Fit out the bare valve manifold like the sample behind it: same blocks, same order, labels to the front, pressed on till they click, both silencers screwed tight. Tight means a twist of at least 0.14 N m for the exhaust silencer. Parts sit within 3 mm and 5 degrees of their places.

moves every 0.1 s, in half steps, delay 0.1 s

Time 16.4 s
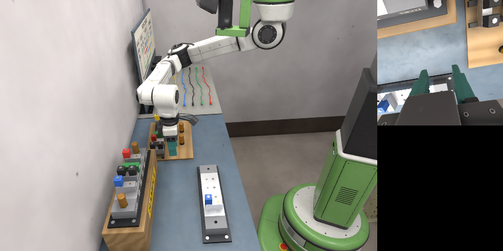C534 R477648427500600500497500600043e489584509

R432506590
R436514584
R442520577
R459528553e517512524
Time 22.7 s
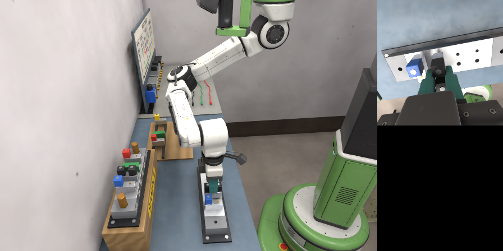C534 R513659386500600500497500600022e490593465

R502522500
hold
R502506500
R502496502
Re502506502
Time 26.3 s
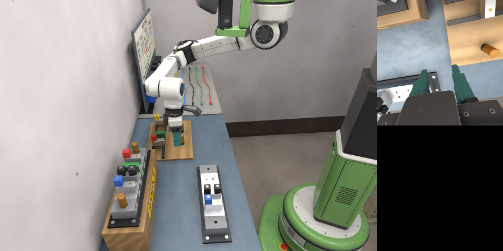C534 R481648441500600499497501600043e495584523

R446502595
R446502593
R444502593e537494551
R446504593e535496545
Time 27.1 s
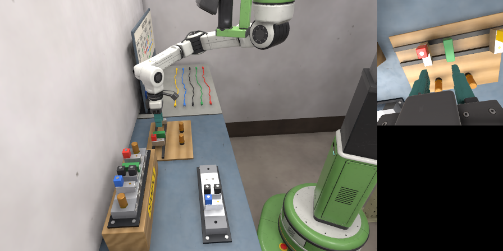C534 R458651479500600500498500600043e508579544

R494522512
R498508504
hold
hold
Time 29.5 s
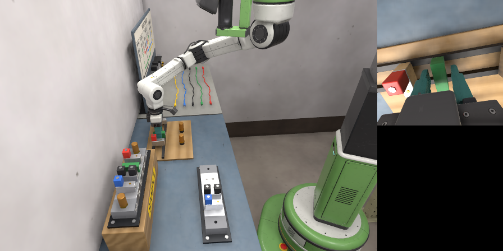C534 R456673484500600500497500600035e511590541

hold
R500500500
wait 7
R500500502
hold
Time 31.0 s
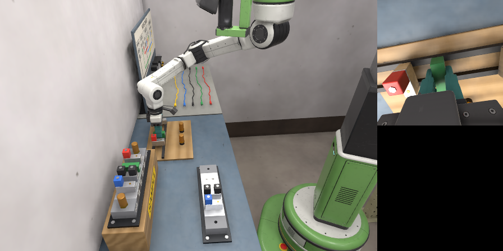C534 R456672484500600500497500600021e511590541

R500414498
R504406494
R519412470e490462506
R537432445
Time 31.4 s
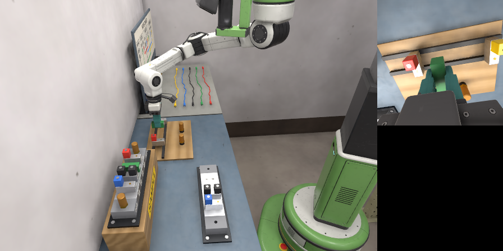C534 R457655483500600500497500600021e510581545

R550462423
R556484413
R560496409
R560498409e467518451
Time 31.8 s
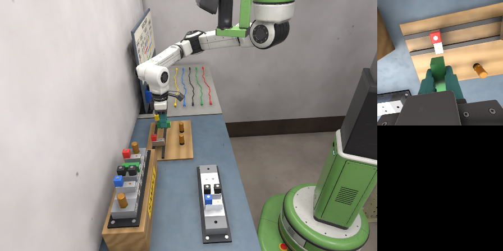C534 R467647467500600500497500600021e505578541

R560500409e465520443
R560500407e464518437
R560498407e464518431
R558498409e466518427
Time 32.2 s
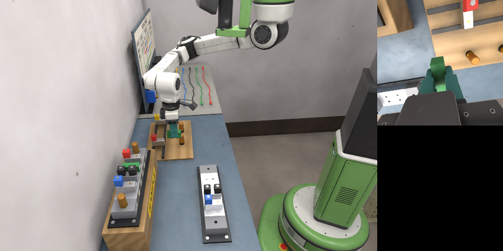C534 R480647447500600500497500600021e498582530

R558500409e468518421
R560500409e470518415
R560500409e474520409
R560500409
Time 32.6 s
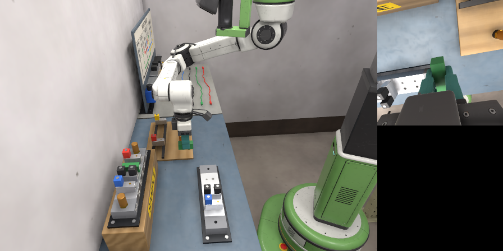C534 R492648428500600500497500600021e491585513

R560498409
R560500409
R558508409
R554520415
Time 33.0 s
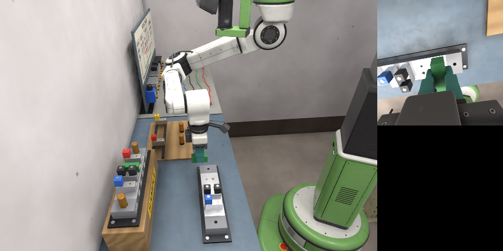C534 R505648409500600500497500600021e487588492

R542544437e514532430
R527564461e519542458
R512564482
R504550494
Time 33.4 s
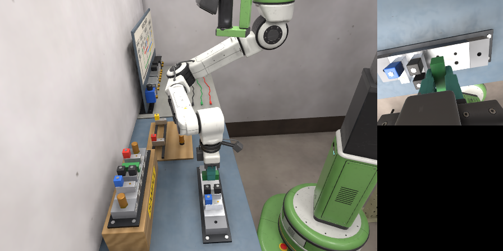C534 R512658397500600500497500600021e489594477

R500526500
hold
hold
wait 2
R502506500
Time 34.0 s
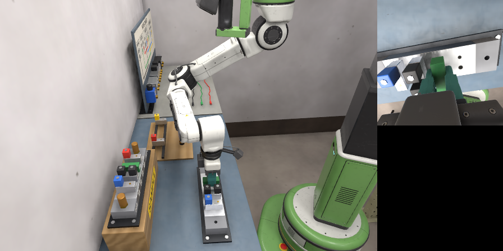C534 R513663397500600500497500600021e490597476

R502512500
R502516502
R500516500
R500516500
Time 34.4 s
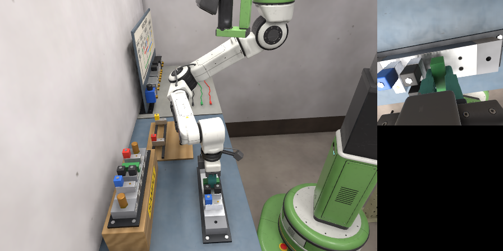C534 R513665397500600500497500600021e490598476

R500516500
R500516500
R500516500
R502516500
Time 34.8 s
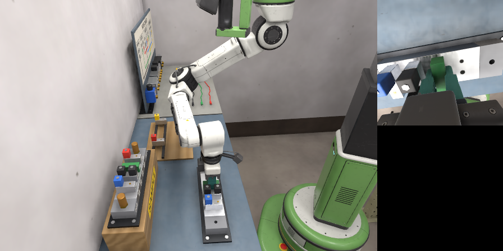C534 R513668397500600500497500600021e491599476

hold
R502508502
R502500502
R502498502
hold
hold
R500498500
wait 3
R500500500500500500515
R500500500500500500505
hold
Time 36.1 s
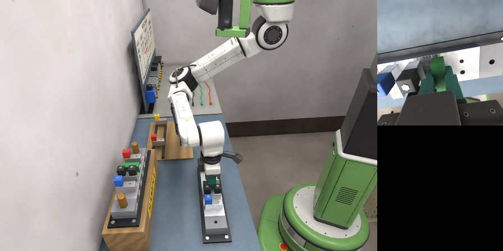C534 R513668397500600500497500600021e491599476

hold
hold
hold
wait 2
R502468502
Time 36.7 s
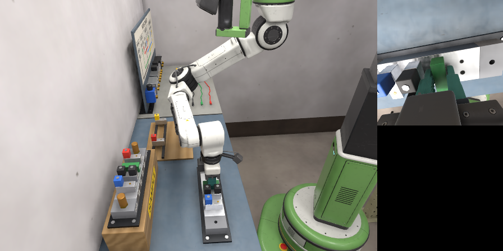C534 R513668397500600500497500600026e491599476

R500436504
R490414516
R477414529e481460532
R459438555e487470562
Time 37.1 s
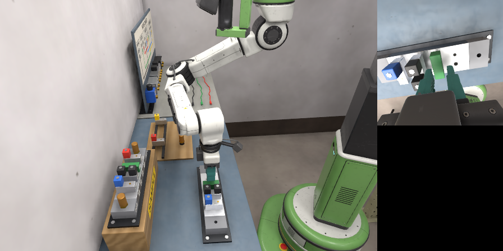C534 R511655399500600500497500600026e488593477

R442470579502502500517e494478588
R434492590e502480602
R432498592e512486602
R432502592
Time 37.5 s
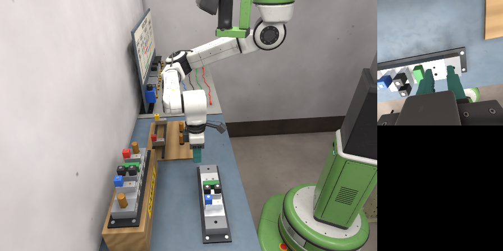C534 R499649415500600500498500600026e486588494

R432502590
R432502590
R432502592
R432502592e532488579
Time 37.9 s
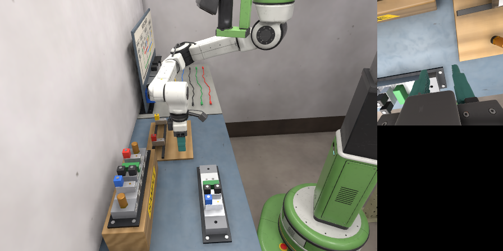C534 R485649435500600500498500600043e491584514

R432502590
R432502590
R432502590500502500500
R436508586
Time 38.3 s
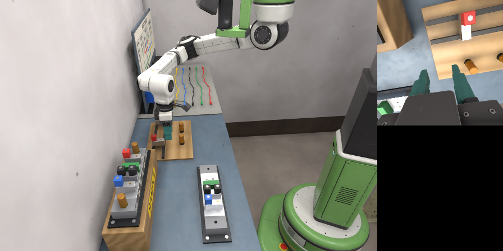C534 R470650454500600500498500600043e497581529

R442516577e525502535
R459526555
R477530533
R490522514
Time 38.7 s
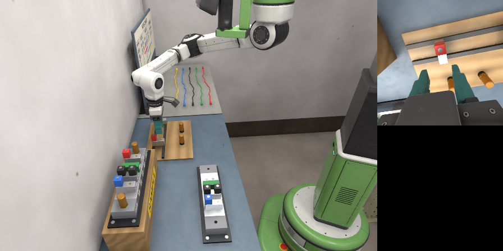C534 R460654468500600500499500600043e503581537

R496508504
hold
hold
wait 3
R500498498
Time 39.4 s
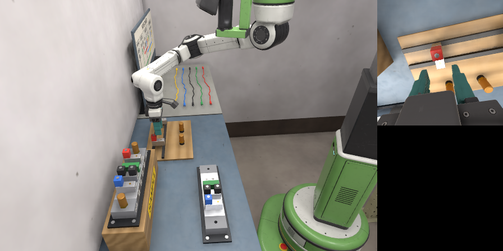C534 R459656469500600500499500600043e503582537

hold
hold
hold
R500520500500498500500
R500544500
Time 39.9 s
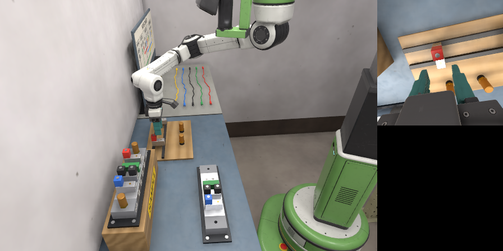C534 R459656469500600500499500600043e503582537

R500562500500498500500
R500566500
R500556500
R502542500
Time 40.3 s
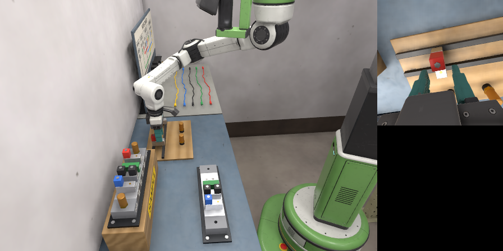C534 R459667469500600500498500600043e504587535

R500520500
hold
R500500500
R500500500500500502460
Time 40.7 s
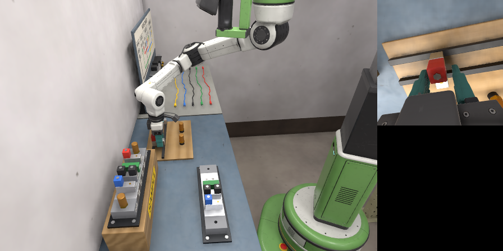C534 R459673469500600500497500600043e504590534

R502500500500500500460
R502498500500500500460
hold
hold
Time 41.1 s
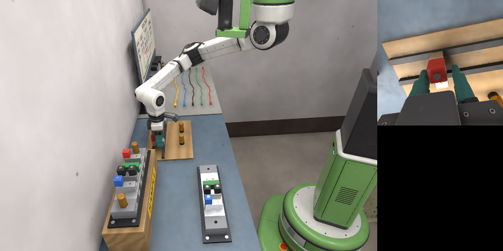C534 R459673469500600500497500600043e504590534

R500500500500500500466
hold
hold
hold
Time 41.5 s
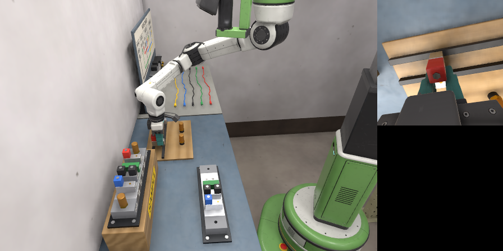C534 R459673469500600500497500600021e504590534

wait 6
R500502502
hold
hold
R500472500e502492506
R500442500
R500412500
R506402494
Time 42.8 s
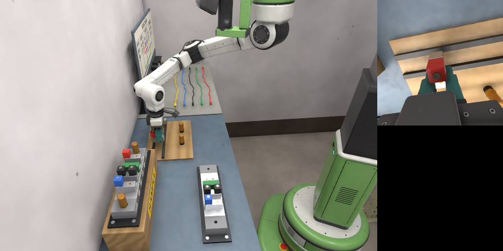C534 R459665469500600500497500600021e504588535

R525410473
R547434447e484478490
R564464430
R572486422
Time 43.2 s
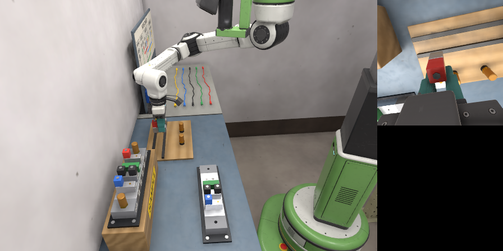C534 R466648461499600500498500600021e502579536

R576496418
R576498418e473520447
R574500418
R574500418
